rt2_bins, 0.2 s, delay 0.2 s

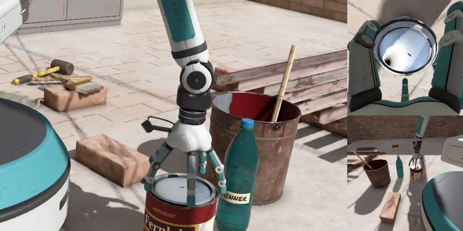R 574 -56 203, 0 -1 -100, 92 38 0, 157, tips 0 -87 146, 106 -34 135, 51 70 147, -51 70 147, -106 -34 135. Camera 457 -1233 792, 6 94 -34, 99 -3 10

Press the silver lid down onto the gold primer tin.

0 128 128 129 128 128 128 2 128 128 128 128 128 128 128 128 128 128 128 128 128 128 128
